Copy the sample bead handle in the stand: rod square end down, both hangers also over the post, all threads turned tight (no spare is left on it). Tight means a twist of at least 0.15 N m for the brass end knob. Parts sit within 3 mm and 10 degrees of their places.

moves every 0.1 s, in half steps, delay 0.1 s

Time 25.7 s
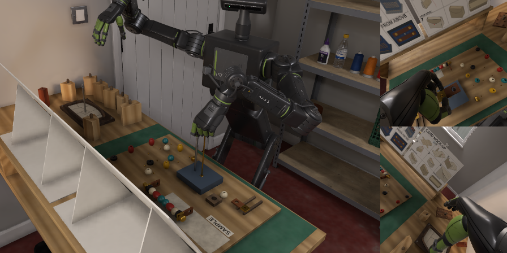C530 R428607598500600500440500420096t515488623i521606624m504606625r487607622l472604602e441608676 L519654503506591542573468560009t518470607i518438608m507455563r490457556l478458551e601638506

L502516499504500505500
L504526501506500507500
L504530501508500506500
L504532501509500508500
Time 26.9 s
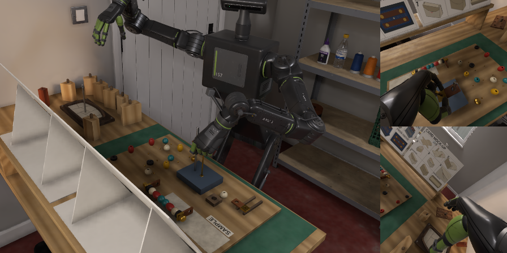C530 R428607598500600500440500420096t515488623i521606624m504606625r487607622l472604602e441608676 L519673503498587549576469558009t518470607i518438608m507455563r490457556l478458551e608649509

L502530501
L502530501e507508504
L502530501e507508504
L502530499e506510505
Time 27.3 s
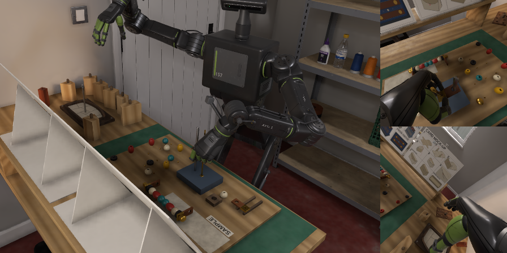C530 R428606598500600500440500420096t515488623i521606624m504606625r487607622l472604602e441607676 L519680503499587549576469558009t518470607i518438608m507455563r490457556l478458551e609652510

L502532499
L502530499
L502530501
L502530501
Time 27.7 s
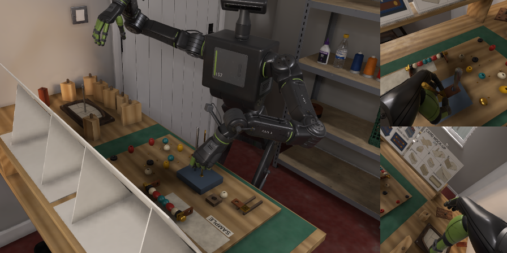C530 R428607598500600500440500420096t515488623i521606624m504606625r487607622l472604602e441607676 L519687503499587549575469558009t518470607i518438608m507455563r490457556l478458551e610654511

L502530501
L502530501
L502528499
L502526499
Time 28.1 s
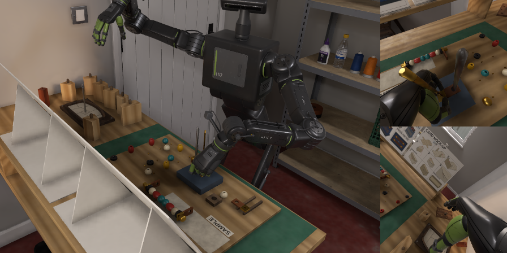C530 R428607598500600500440500420096t515488623i521606624m504606625r487607622l472604602e441607676 L519693503499587549575469558009t518470607i518438608m507455563r490457556l478458551e611657512

L501522502t499494497i501506498
L502512501t500498499i501502500
Lt500501500i500499500
Lt500504501i499497500
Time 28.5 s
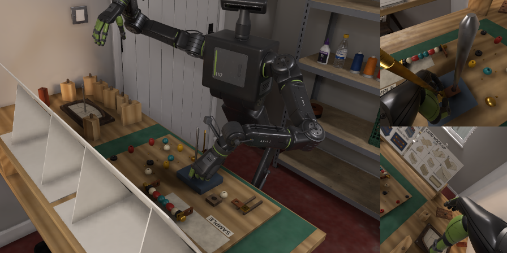C530 R428607598500600500440500420096t515488623i521606624m504606625r487607622l472604602e441607676 L519698503499587549576469558009t517471608i518437609m507455563r490457556l478458551e611659513

Lt500505500i499495499
Lt500508500i499491499m500501505r500502503l500501504
Lt499505499i499493499m500501506r500501503l500501503
Lt499502499m500500506r500502506l501502506
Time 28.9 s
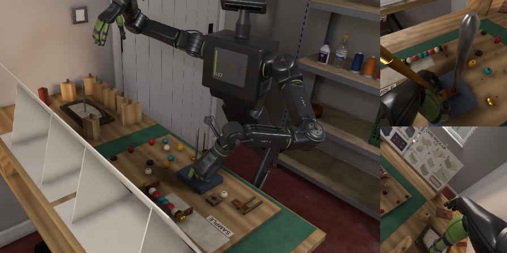C530 R428607598500600500440500420096t515488623i521606624m504606625r487607622l472604602e441607676 L519698503498587549575469558020t517478608i517430607m507456566r490458558l478459553e611659513

L502496499501500502500t499502499i499497500m500500506r500501504l501501503
L505488488i500498500m500500505l500500503
L507474475499498504500r500500502l500500502
L509452458496498507500r500500502
